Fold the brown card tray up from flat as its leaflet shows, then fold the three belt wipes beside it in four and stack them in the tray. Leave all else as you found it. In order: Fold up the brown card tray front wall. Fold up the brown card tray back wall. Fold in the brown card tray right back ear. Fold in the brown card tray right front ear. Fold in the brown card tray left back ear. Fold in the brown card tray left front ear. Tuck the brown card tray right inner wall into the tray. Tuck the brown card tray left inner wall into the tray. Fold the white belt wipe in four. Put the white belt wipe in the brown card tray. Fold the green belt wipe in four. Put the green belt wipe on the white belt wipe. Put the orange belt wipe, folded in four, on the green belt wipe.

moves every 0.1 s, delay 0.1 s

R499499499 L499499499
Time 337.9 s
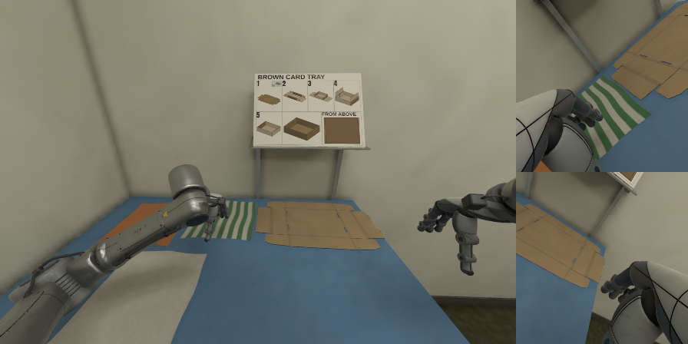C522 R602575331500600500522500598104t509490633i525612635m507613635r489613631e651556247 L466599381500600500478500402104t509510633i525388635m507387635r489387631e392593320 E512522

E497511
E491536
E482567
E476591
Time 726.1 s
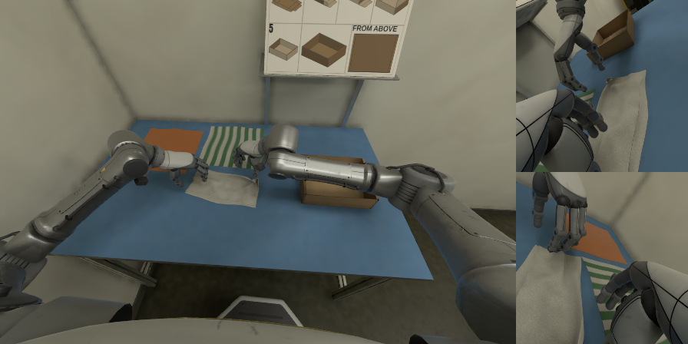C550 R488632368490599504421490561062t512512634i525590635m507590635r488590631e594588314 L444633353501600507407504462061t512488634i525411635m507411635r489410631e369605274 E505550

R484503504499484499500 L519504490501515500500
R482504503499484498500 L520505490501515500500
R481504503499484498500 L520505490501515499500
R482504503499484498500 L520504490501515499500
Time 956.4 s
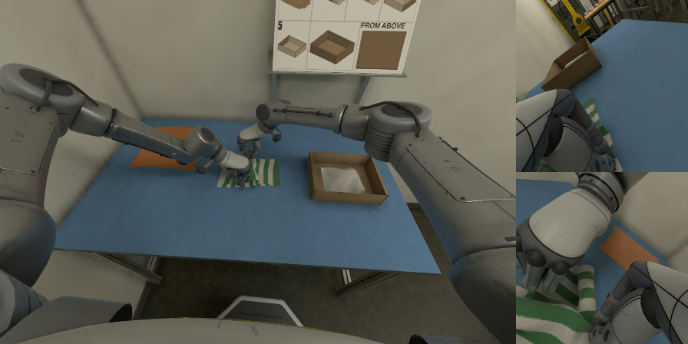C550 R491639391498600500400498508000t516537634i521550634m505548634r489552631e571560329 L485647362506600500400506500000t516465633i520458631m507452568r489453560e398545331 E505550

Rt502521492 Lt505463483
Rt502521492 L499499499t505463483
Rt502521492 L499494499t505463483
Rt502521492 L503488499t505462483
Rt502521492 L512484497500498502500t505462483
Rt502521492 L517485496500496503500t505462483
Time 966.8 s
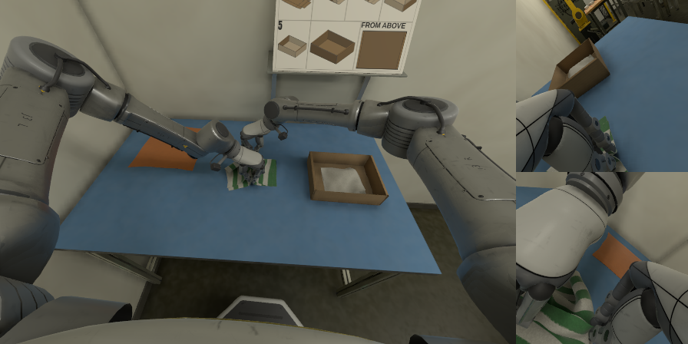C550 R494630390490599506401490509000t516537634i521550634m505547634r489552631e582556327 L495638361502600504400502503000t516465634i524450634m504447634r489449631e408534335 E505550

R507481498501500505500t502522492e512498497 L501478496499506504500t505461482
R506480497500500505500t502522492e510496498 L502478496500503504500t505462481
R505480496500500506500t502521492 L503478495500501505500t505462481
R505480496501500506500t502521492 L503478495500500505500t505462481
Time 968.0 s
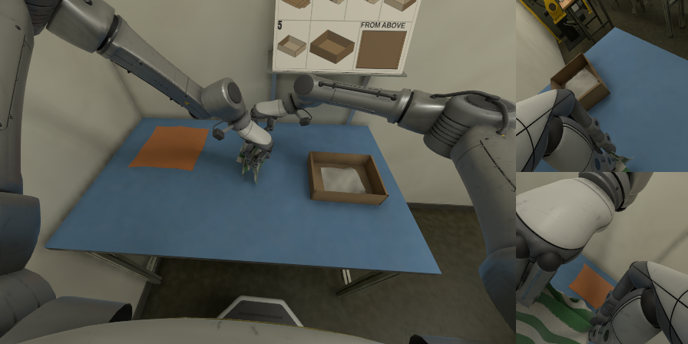C550 R498606387467594508406466508000t516537634i521550634m505544632r489552631e599552322 L498612357484599505402484509000t516464634i524450634m504447634r489449631e424500330 E505550

Rt502522492 Lt505462482
Rt502522492 Lt505462482
Rt502522492 Lt505462482
Rt502522492 Lt505462482
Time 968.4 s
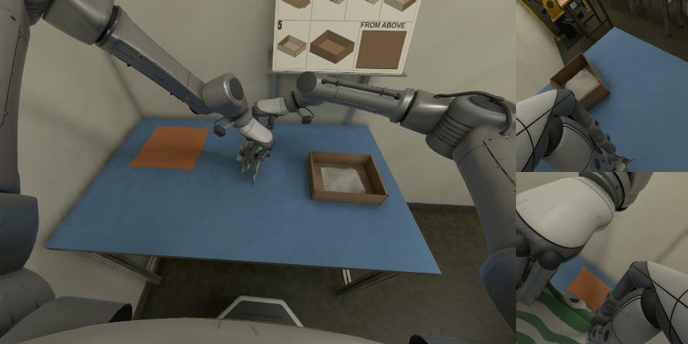C550 R499606387467594508406466508000t516537634i521550634m505544632r489552631e599552321 L498611357483598505402483509000t516464634i524450634m504447634r489449631e425499329 E505550

Rt502522492 Lt505462482
Rt502522492 Lt505462482
R499499498t502522492 Lt505462482
Rt502522492 Lt505462482
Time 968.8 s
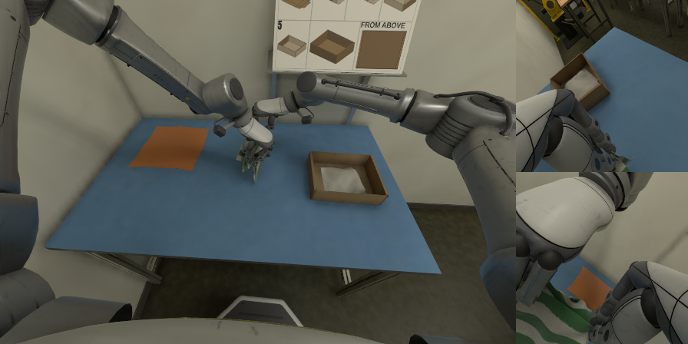C550 R499606387467594508406466508000t516537634i521550634m505544632r489552631e599552322 L498611357483598505402483509000t516464634i524450634m504447634r489449631e425499329 E505550

Rt502522492 Lt505462482
Rt502522492 Lt505462482
Rt502522492 Lt505462482
Rt502521492 Lt505462482
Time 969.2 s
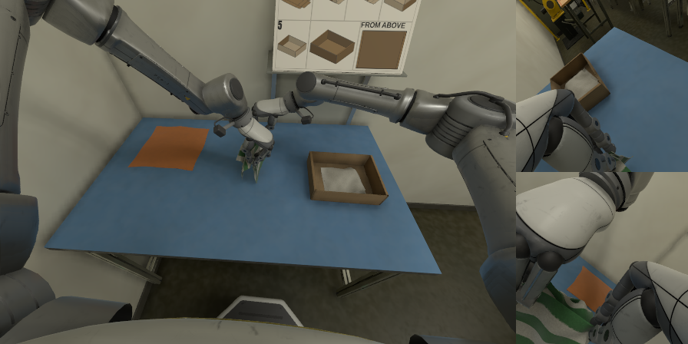C550 R499606387467594508406466508000t516537634i521550634m505544632r489552631e599552322 L498611357483598505402483509000t516464634i524450634m504447634r489449631e425499329 E505550

Rt502521492 Lt505462482
Rt502521492 Lt505462482
Rt502521492 Lt505462482
Rt502521492 Lt505462482
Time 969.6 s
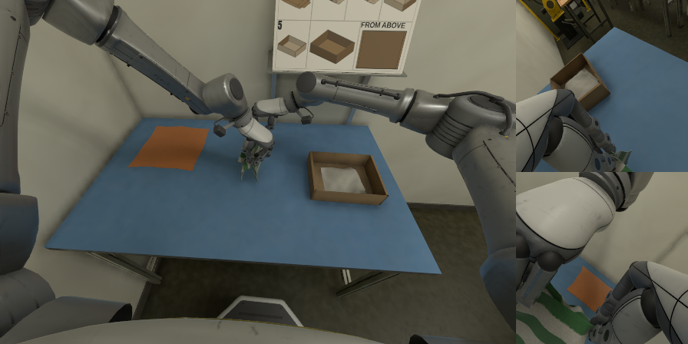C550 R499606387467594508406466508000t516537634i521550634m505545632r489552631e599552322 L498611357483598505402483509000t516464634i524450634m504447634r489449631e425499329 E505550

Rt502521493 Lt505462482
Rt502521493 Lt505462482
Rt502521492 Lt505462482
Rt502521492 Lt505462482
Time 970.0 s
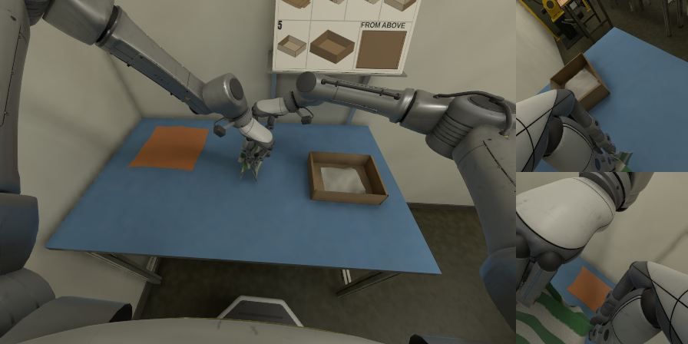C550 R499606387467594508406466508000t516537634i521550634m505545632r489552631e599552322 L498611357483598505402483509000t516464634i524450634m504447634r489449631e425499329 E505550

Rt502521492 Lt505462482
Rt502521492 Lt505462482
Rt502521492 Lt505462482
Rt502521492 Lt505462482
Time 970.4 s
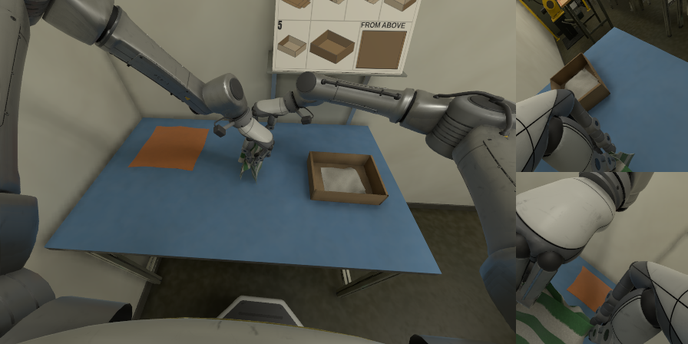C550 R499606387467594508406466508000t516537634i521550634m505545632r489552631e599552322 L498611357483598505402483509000t516464634i524450634m504447634r489449631e425499329 E505550

Rt502521492 Lt505462482
Rt502521492 Lt505462482
Rt502521492 Lt505462482
Rt502521492 Lt505462482
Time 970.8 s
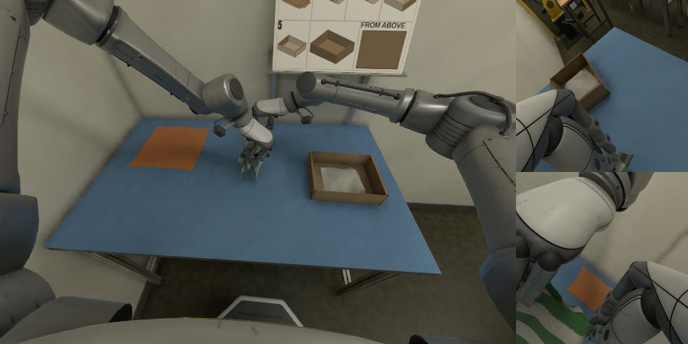C550 R499606387467594508406466508000t516537634i521550634m505545632r489552631e599552322 L498611357483598505402483509000t516464634i524450634m504447634r489449631e425499329 E505550

Rt502521492 Lt505462482
Rt502521492 Lt505462482
Rt502521492 Lt505462482
Rt502521492 Lt505462482
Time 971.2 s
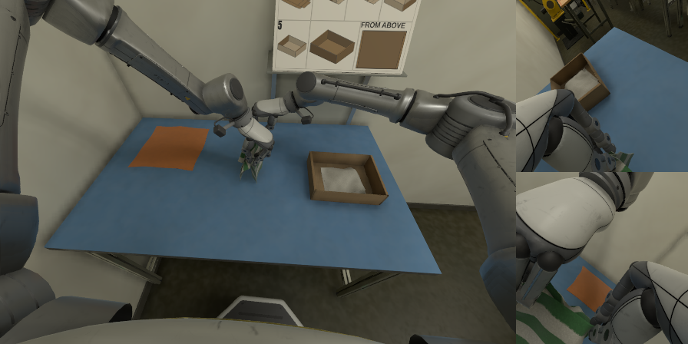C550 R499606387467594508406466508000t516537634i521550634m505545632r489552631e599552322 L498611357483598505402483509000t516464634i524450634m504447634r489449631e425499329 E505550

Rt502521492 Lt505462482
Rt502521492 Lt505462482
Rt502521492 Lt505462482
Rt502521492 Lt505462482
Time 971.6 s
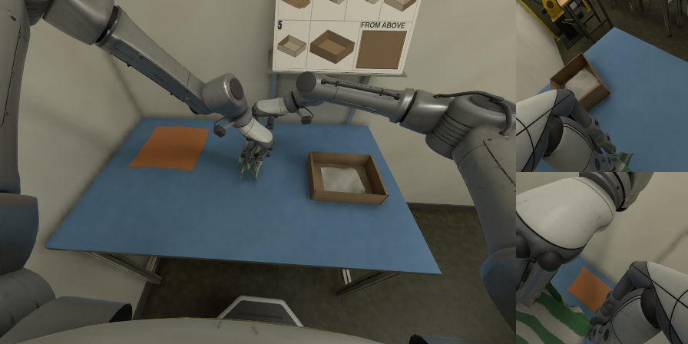C550 R499606387467594508406466508000t516537634i521550634m505545632r489552631e599552322 L498611357483598505402483509000t516464634i524450634m504447634r489449631e425499329 E505550

Rt502521492 Lt505462482
Rt502521492 Lt505462482
Rt502521492 Lt505462482
Rt502521492 Lt505462482
Rt502521492 Lt505462482
Rt502521492 Lt505462482
Rt502521492 Lt505462482
Rt502521492 Lt505462482
Rt502521492 Lt505462482
Rt502521492 Lt505462482
Rt502521492 Lt505462482
Rt502521492 Lt505462482
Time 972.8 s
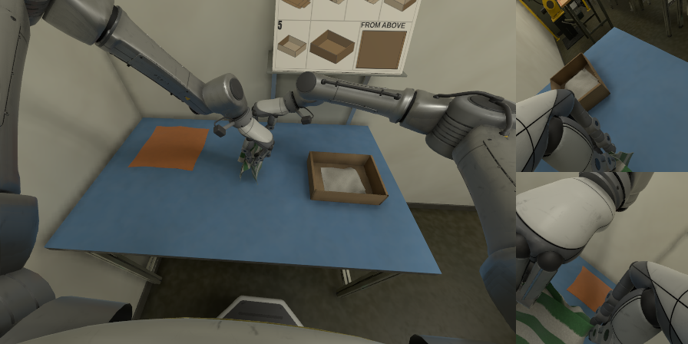C550 R499606387467594508406466508000t516537634i521550634m505545632r489552631e599552322 L498611357483598505402483509000t516464634i524450634m504447634r489449631e425499329 E505550

Rt502521492 Lt505462482
Rt502521492 Lt505462482
Rt502521492 Lt505462482
Rt502521492 Lt505462482
Rt502521492 Lt505462482
Rt502521492 Lt505462482
Rt502521492 Lt505462482
Rt502521492 Lt505462482
Rt502521492 Lt505462482
Rt502521492 Lt505462482
Rt502521492 Lt505462482
Rt502521492 Lt505462482
Rt502521492 Lt505462482
Rt502521492 Lt505462482
Rt502521492 Lt505462482
Rt502521492 Lt505462482
Rt502521492 Lt505462482
Rt502521492 Lt505462482
Rt502521492 Lt505462482
Rt502521492 Lt505462482
Rt502521492 Lt505462482
Rt502521492 Lt505462482
R499499498500500498500t502521492 L500495498500500499500t505462482
R499499498499500495500t502521492 L500490498501500497500t505462482
R498499497498499492500t502521492 L499483498502500495500t505462482
R498500496496499488500t502521492 L498478497502500493500t505462482
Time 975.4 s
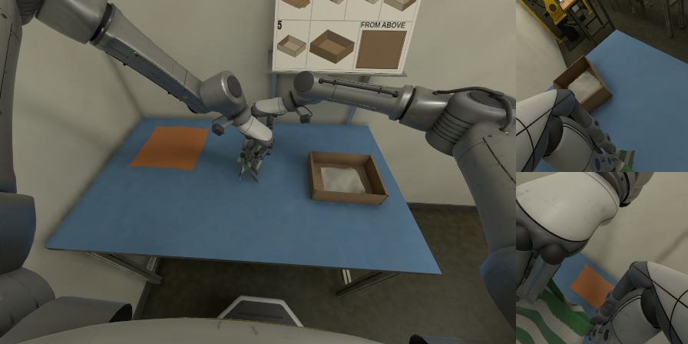C550 R498606386473596506404472508000t516537634i521550634m505545632r489552631e597549323 L498607357487599506401487508000t516464634i524450634m504447634r489449631e421498328 E505550

R497500496495499486500t502521492 L499475498503500492500t505462481
R497500498496500486500t502521492 L499475501503501492500t505462481
R499500499496500486500t502521492 L500476504503501492500t505462482
R499500499495500486500t502521492 L501477506503500491500t505462482
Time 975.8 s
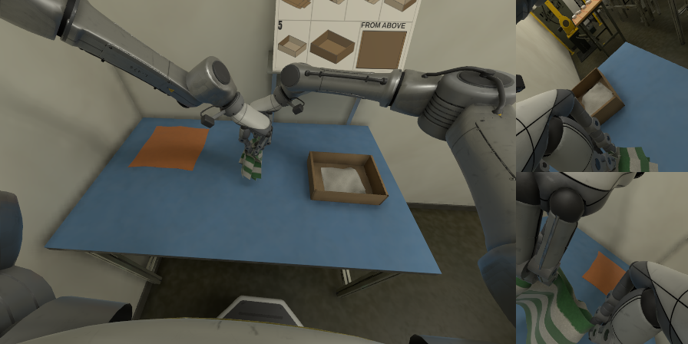C550 R499607386493600498401493509000t516538634i521550634m505545632r489552631e589541326 L499597358499599511400498509000t516464634i524450634m504447634r489449631e411498324 E505550

R500500500495500488500t502521492e473488507 L501480506502500492500t505462481
R499500500496500491500t502521492 L501485505502500494500t505462481
R500499499498500495500t502521492 L501491502t505462482
Rt502521492 Lt505462482
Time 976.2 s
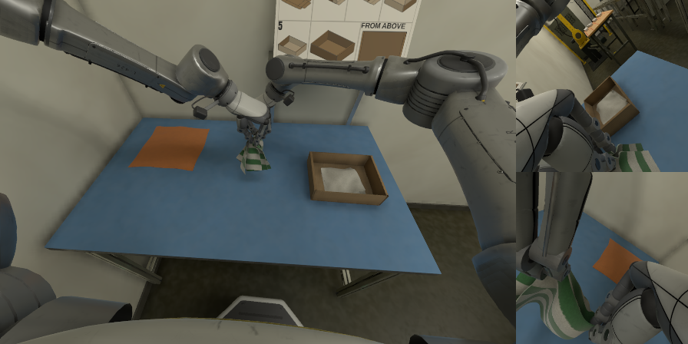C550 R499607386506599492401507509000t516537634i521550634m505545632r489552631e581537328 L499591360508599513401507509000t516464634i524450634m504447635r489449631e405500322 E505550

Rt502521492 Lt505462482
Rt502521492 Lt505462482
Rt502521492 Lt505462482
Rt502521492 Lt505462482
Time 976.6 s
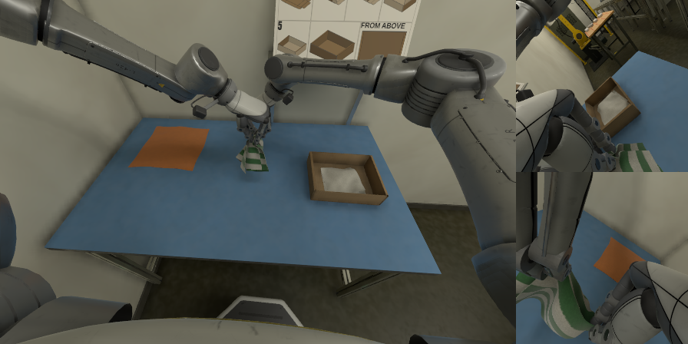C550 R499607386506599492401507509000t516537634i521550634m505545632r489552631e580537328 L499591361508599513401507509000t516464634i524450634m504447635r489449631e404500322 E505550

Rt502521492 Lt505462482
Rt502521492 Lt505462482
Rt502521492 Lt505462482
Rt502521492 Lt505462482
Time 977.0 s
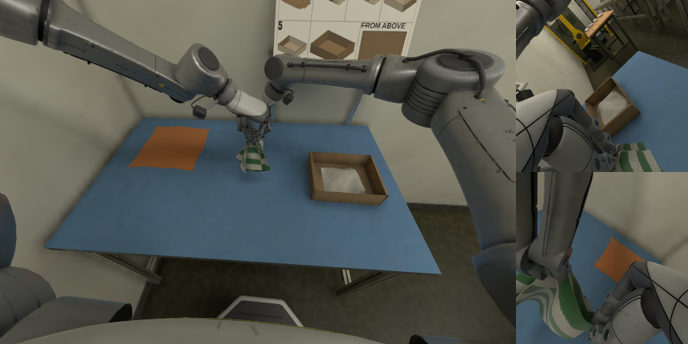C550 R499607386506599492401507509000t516537634i521550634m505545632r489552631e580537328 L499591360508599513401507509000t516464634i524450634m504447635r489449631e404500322 E505550

Rt502521492 Lt505462482
Rt502521492 Lt505462482
Rt502521492 Lt505462482
Rt502521492 Lt505462482
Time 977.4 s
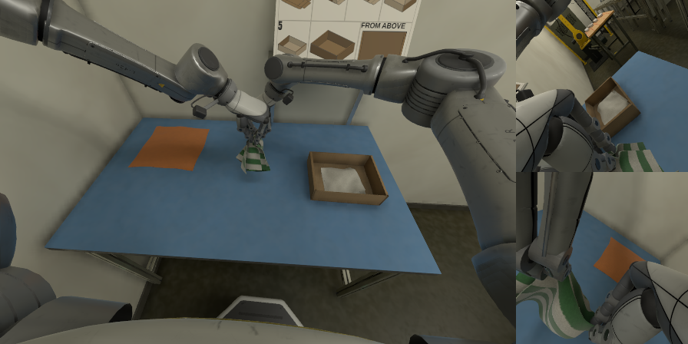C550 R499607386506600492401507509000t516537634i521550634m505545632r489552631e581537328 L499591360508599513401507509000t516464634i524450634m504447635r489449631e404500322 E505550

Rt502521492 Lt505462482
Rt502521492 Lt505462482
Rt502521492 Lt505462482
Rt502521492 Lt505462482
R502500498501500502500t502521492 L502502497499500501500t505462482
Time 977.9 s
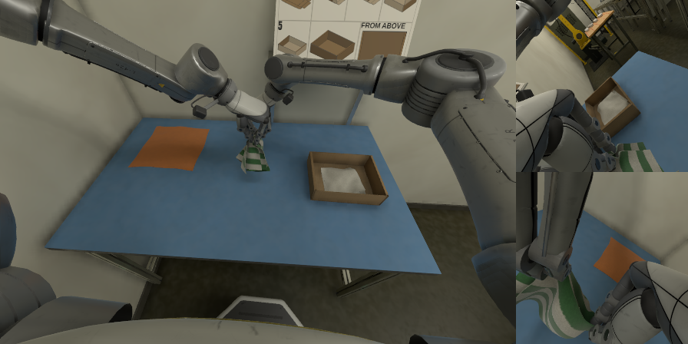C550 R499607386506600492401507509000t516537634i521550634m505545632r489552631e580537328 L499591360508599513401507509000t516464634i524450634m504447635r489449631e404500322 E505550

R504500498502500506500t502521492 L504507495498500503500t505462482
R508500498504500510500t502521492 L507513493498500507500t505462482
R511499498505500513500t502521492 L509518491497500509500t505462482
R513499497505500514500t502521492 L510520490497500510500t505462482
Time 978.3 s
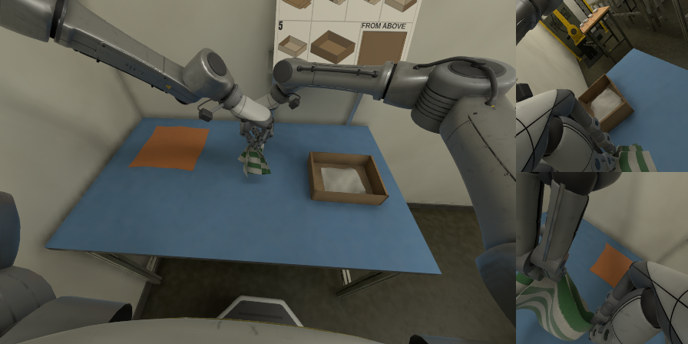C550 R501607385493600497401494509000t516537634i521550634m505545632r489552631e590541326 L501596358500600510400499509000t516464634i524450634m504447635r489449631e413498325 E505550

R512500497504500515500t502521492 L510521490497500510500t505462482
R512501497504500515500t502521492 L510522492498499510500t505462482
R513502497504501515500t502521492e524526488 L511522495499499510500t505462482
R514502497504501515500t502521492 L512521497500500509500t505462482
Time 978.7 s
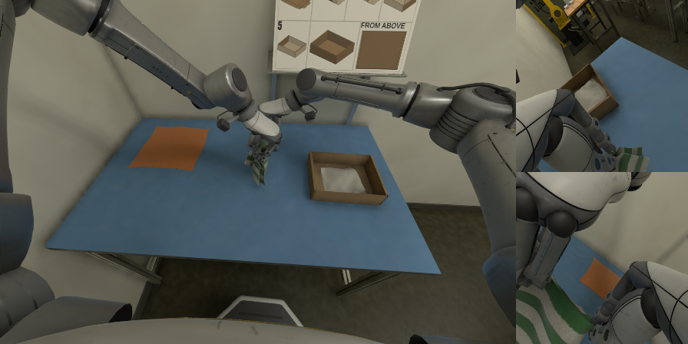C550 R505608385472596504404472508000t516537634i521550634m505545632r489552631e602551320 L505606355485599506402485508000t516464634i524450634m504447635r489449631e429496328 E505550

R515503498504501515500t502521492 L513521497500500509500t505462482
R512503498503501513500t502521492 L511518498500500508500t505462482
R508502498502501509500t502521492 L508513498501500506500t505462482
R504500498501500505500t502521492 L504506498501500503500t505462482
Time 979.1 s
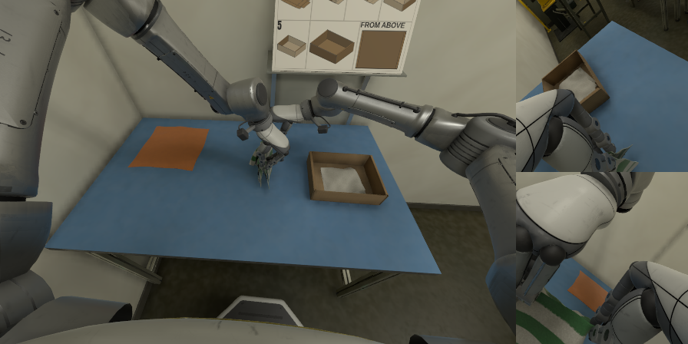C550 R509609385455589509411455508000t516537634i521550634m505545632r489552631e609562314 L508614355474596506404473508000t516464634i524450634m504447635r489449631e443496330 E505550

Rt502521492 Lt505462481
Rt502521492 L498499499t505462481
R498500499t502521492 Lt505462481
Rt502521492 Lt505462482
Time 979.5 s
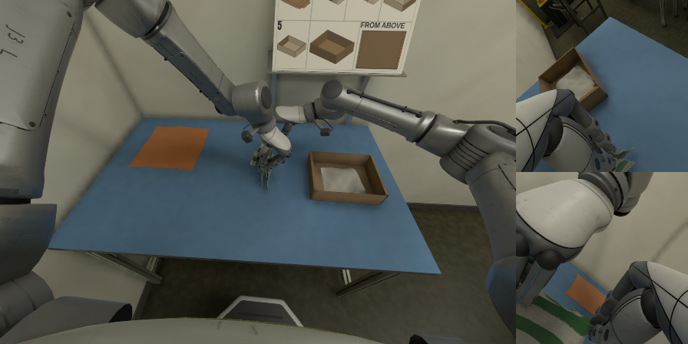C550 R510609385454588509412453507000t516537634i521550634m505545632r489552631e610563314 L509614355473596506404473508000t516464634i524450634m504447634r489449631e445496330 E505550

Rt502521492 Lt505462482
Rt502521492 Lt505462481
Rt502521492 L498500499t505462481
Rt502521492 Lt505462481
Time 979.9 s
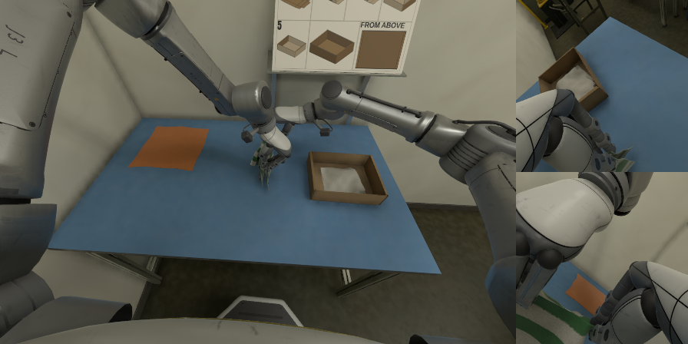C550 R510609385454588509412453507000t516537634i521550634m505545632r489552631e610563314 L509615355473596506404473508000t516464634i524450634m504447634r489449631e445496330 E505550

Rt502521492 Lt505462482
Rt502521492 Lt505462482
Rt502521492 Lt505462481
Rt502521492 Lt505462481
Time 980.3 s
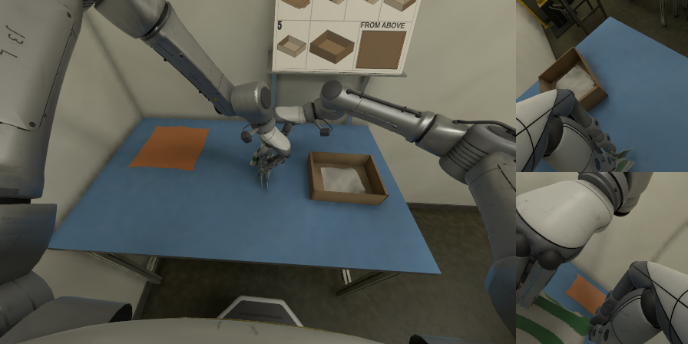C550 R510609385454588509412453507000t516537634i521550634m505545632r489552631e610563314 L509615355473596506404473508000t516464634i524450634m504447634r489449631e445496330 E505550

Rt502521492 Lt505462481
Rt502521492 Lt505462482
Rt502521492 Lt505462482
Rt502521492 Lt505462481
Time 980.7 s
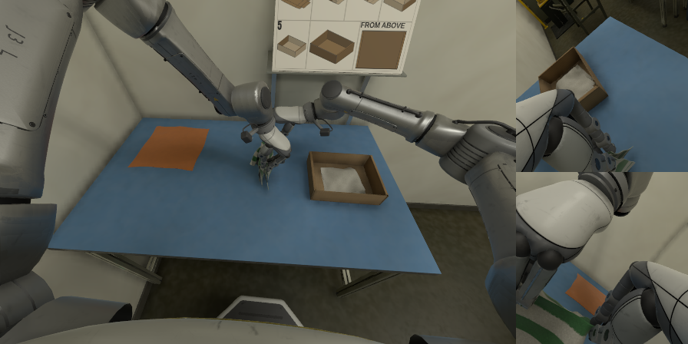C550 R510609385454588509412453507000t516537634i521550634m505545632r489552631e610563314 L509615355473596506404473508000t516464634i524450634m504447635r489449631e445496330 E505550

Rt502521492 Lt505462481
Rt502521492 Lt505462481
Rt502521492 Lt505462482
Rt502521492 Lt505462482
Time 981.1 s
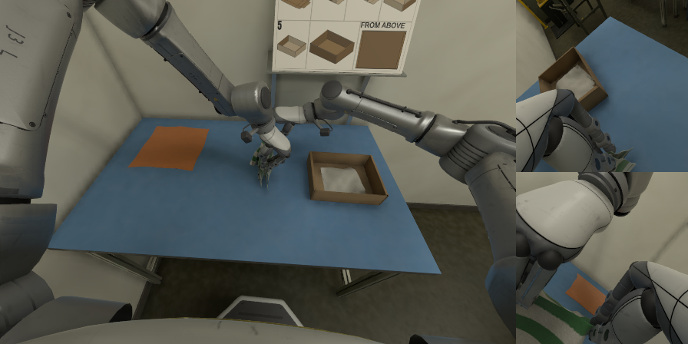C550 R510609385454588509412453507000t516537634i521550634m505545632r489552631e610563314 L509615355473596506404473508000t516464634i524450634m504447634r489449631e445496330 E505550

Rt502521492 Lt505462482
Rt502521492 Lt505462481
Rt502521492 Lt505462481
Rt502521492 Lt505462482
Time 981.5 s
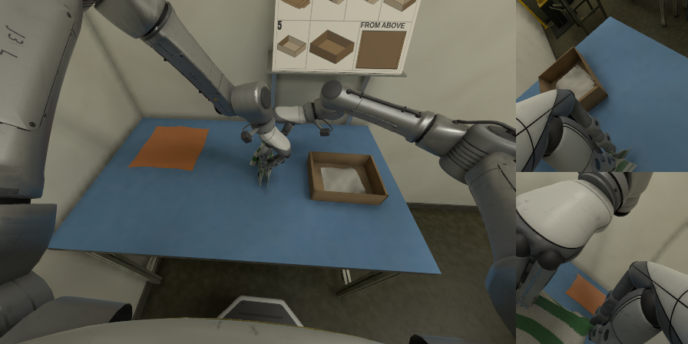C550 R510609385454588509412453507000t516537634i521550634m505545632r489552631e610563314 L509615355473596506404473508000t516464634i525450634m504447635r489449631e445496330 E505550

Rt502521492 Lt505462482
Rt502521492 Lt505462482
Rt502521492 Lt505462482
Rt502521492 Lt505462482
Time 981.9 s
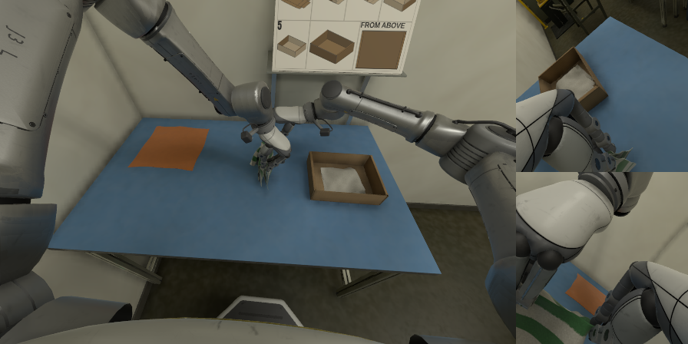C550 R510609385454588509412453507000t516537634i521550634m505545632r489552631e610563314 L509615355473596506404473508000t516464634i525450634m504447635r489449631e445496330 E505550

Rt502521492 Lt505462482
Rt502521492 Lt505462482
Rt502521492 Lt505462482
Rt502521492 Lt505462482
Rt502521492 Lt505462482
Rt502521492 Lt505462482
Rt502521492 Lt505462482
Rt502521492 Lt505462482
Rt502521492 Lt505462482
Rt502521492 Lt505462482
Rt502521492 Lt505462482
Rt502521492 Lt505462482
Rt502521492 Lt505462482
Rt502521492 Lt505462482
Rt502521492 Lt505462482
Rt502521492 Lt505462482
Rt502521492 Lt505462482
Rt502521492 Lt505462482
Rt502521492 Lt505462482
Rt502521492 Lt505462482
Rt502521492 Lt505462482e495508504
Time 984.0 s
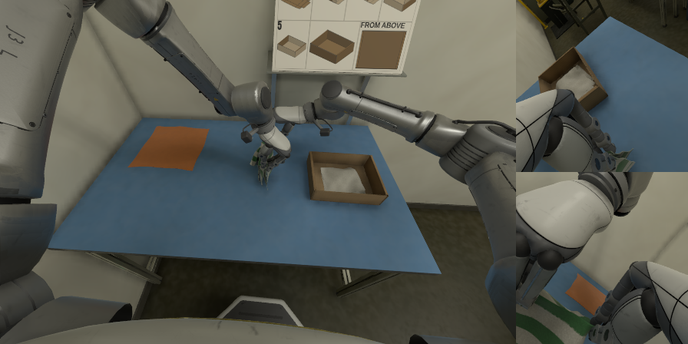C550 R510609385454588509412453507000t516537634i521550634m505545632r489552631e610563314 L509615355473596506404473508000t516464634i525450634m504447635r489449631e445496330 E505550

Rt502521492 L499499498t505462482e488513507
Rt502521492 Lt505462482e484518509
Rt502521492 Lt505462482e482520509
Rt502521492 Lt505462482e481523509
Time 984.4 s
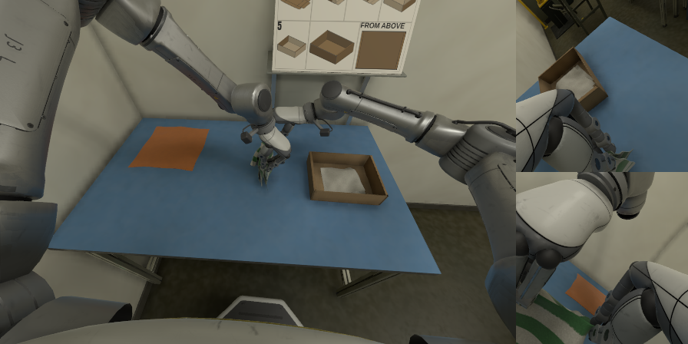C550 R510609385454588509412453507000t516537634i521550634m505545632r489552631e610563314 L509615355473596507404473508000t516464634i525450634m504447635r489449631e439502332 E505550

Rt502521492 Lt505462482e481525509
Rt502521492 Lt505462482e480528509
Rt502521492 Lt505462482e481532509
Rt502521492 L500499499t505462482e481533508
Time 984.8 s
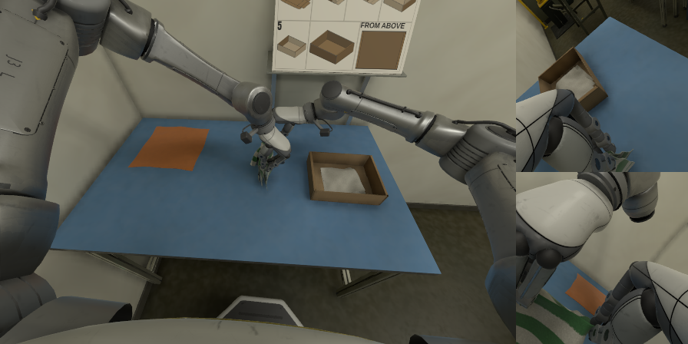C550 R510609385454588509412453507000t516537634i521550634m505545632r489552631e610563314 L509615354473596506404473508000t516464634i525450634m504447635r489449631e430512336 E505550

R503500499500500502500t502521492 L503500499500500501500t505462482e492525506
R509501498501500505500t502521492 L508501498500500502500t505462482e509513505
R517503497501500508500t502521492 L516502497500500504500t505462482
R523505497501500510500t502521492 L521503497500500505500t505462482
